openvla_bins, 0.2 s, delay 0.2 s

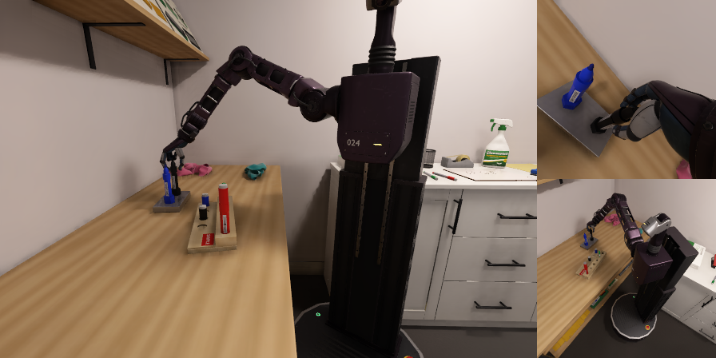R -357 -42 956, 0 96 28, -98 5 -17, 31, tips 13 18 104, 20 60 105, 6 61 105, -8 33 54, -18 33 48. Base. Camera 1146, 0 -96 -27

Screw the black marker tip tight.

128 129 128 129 60 110 89 128 131 128 128 128 128 128 128 128 128 128 128 128 127 129 128 128 128
